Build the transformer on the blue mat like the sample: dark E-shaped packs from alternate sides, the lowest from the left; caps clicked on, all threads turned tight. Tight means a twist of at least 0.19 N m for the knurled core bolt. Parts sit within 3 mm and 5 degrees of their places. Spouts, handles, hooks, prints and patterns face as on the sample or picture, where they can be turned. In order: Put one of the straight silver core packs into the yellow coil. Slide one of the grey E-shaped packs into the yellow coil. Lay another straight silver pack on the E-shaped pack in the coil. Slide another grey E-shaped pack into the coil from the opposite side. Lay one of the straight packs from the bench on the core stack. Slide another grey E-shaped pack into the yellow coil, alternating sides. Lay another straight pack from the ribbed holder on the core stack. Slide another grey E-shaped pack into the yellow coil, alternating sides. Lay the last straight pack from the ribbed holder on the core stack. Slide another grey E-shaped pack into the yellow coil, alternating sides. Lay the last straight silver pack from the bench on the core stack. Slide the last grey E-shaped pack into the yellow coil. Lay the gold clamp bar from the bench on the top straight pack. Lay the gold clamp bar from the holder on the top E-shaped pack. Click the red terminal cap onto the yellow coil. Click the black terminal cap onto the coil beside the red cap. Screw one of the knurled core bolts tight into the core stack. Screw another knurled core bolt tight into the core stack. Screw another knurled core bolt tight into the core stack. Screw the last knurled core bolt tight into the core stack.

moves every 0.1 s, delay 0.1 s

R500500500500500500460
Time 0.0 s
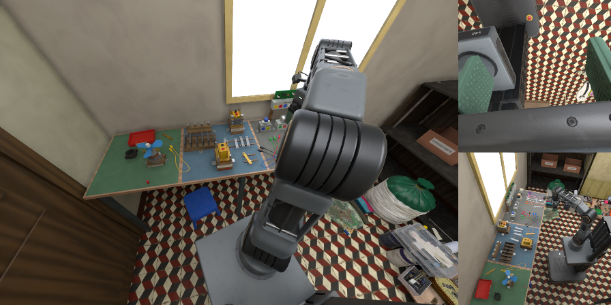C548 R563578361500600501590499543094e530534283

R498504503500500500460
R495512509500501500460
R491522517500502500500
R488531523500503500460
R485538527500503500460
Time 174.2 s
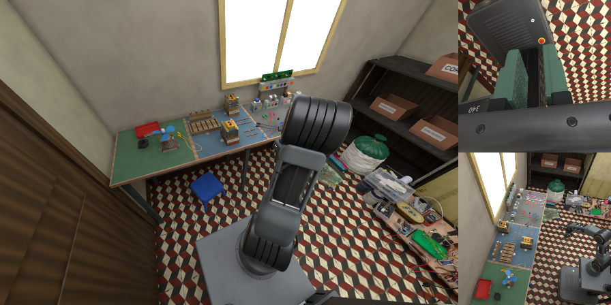C548 R562642372500600501597500523019e539541308

B492500498
B492500498
B493500498
B494500498
B494500498
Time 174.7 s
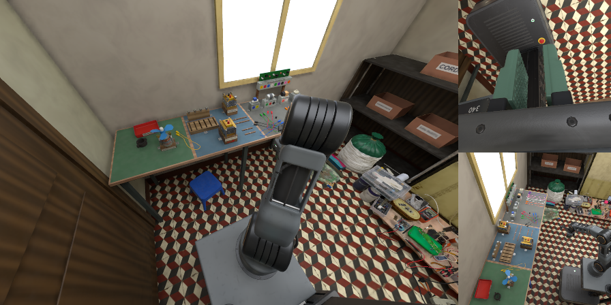C548 R562642372500600501597500523019e538541308

B495500499
B496500499
B497500499
hold
hold
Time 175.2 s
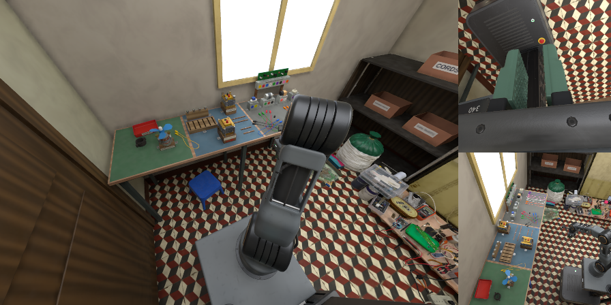C548 R562642372500600501597500523019e539541308

hold
hold
hold
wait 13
B500500499
B502500493
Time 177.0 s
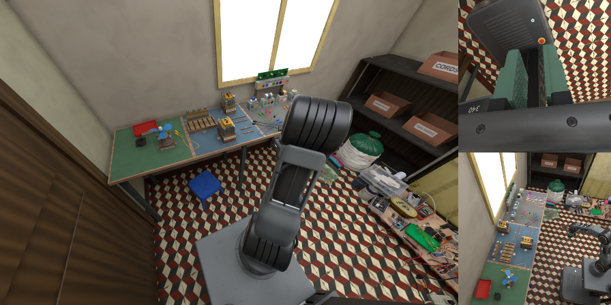C548 R562642372500600501597500523019e539541308

B505500481
B508500467
R501500500 B511500455
B513499446
B516499437
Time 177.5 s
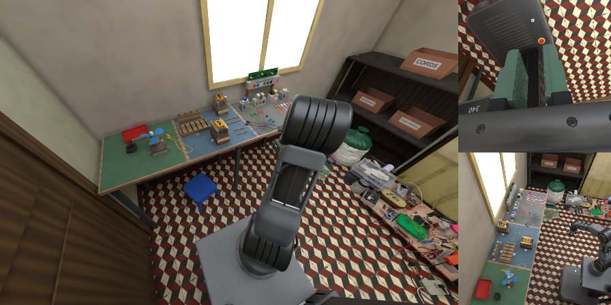C548 R563642372500600501597500523019e539541308

B518499430
B519499426
R501500500 B519499422
B520498421
B520498422
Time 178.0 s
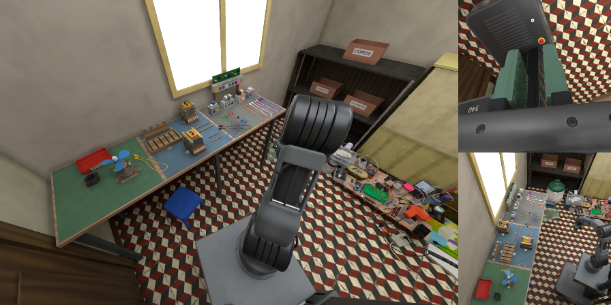C548 R563641372500600501597500523019e539541308

B519499426
B517499433
B515499439
B513499447
R499500500 B511499459
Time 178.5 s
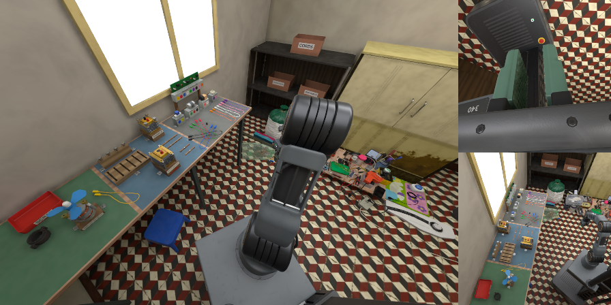C548 R563642371500600501597500523019e539541308

B508499471
B504500484
R499500500
hold
hold
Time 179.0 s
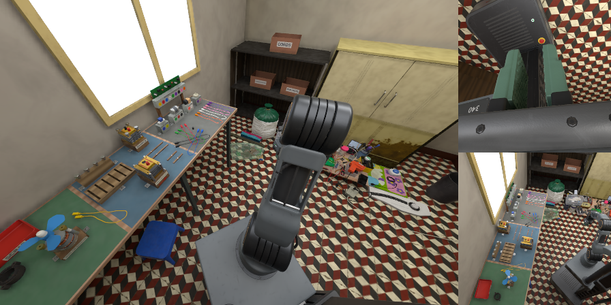C548 R562642372500600501597500523019e539541308

hold
hold
B502500502
B508500509
B518500521
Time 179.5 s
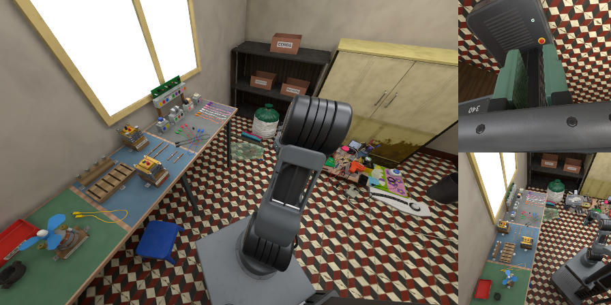C548 R562642372500600501597500523019e539541308

B530501535
R498500502 B541502548
B550503558
B556503564
B562504570
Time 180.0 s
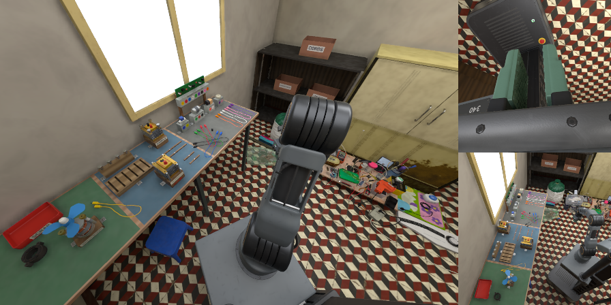C548 R562642372500600501597500523019e541541305

B566505575
B568505577
R499500500 B567505575
B565505572
B562504568
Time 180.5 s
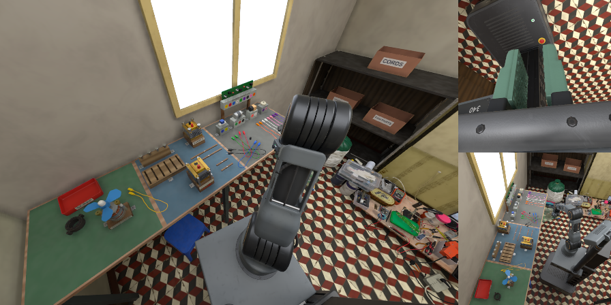C548 R562642372500600500597500523019e541541304

B556504560
B548503553
B539502543
B529502530
R501500499 B517501519
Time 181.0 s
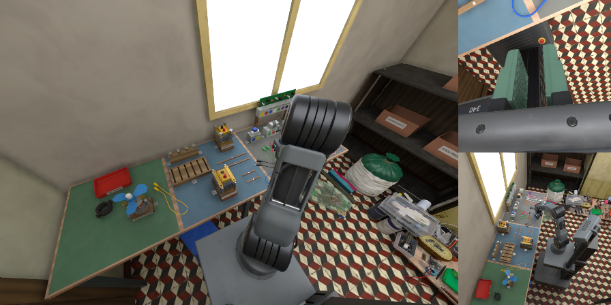C548 R562642372500600500597500523019e540541306

hold
R502500498
hold
hold
hold
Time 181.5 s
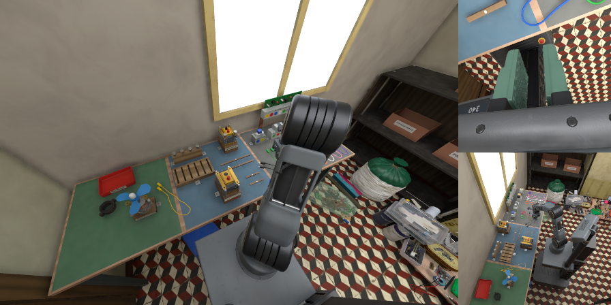C548 R562642372500600501597500523019e539541308

hold
hold
hold
hold
R505505506500499500511 B500500500
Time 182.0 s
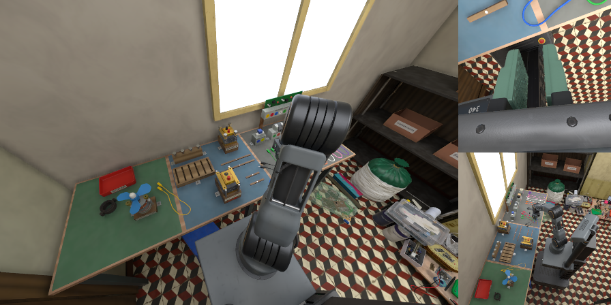C548 R562642372500600501597500523019e539541308

R511511512500498500500
R518518521500497500500
R523523528500496500500
R526527532500495500500
R528529533500495500500
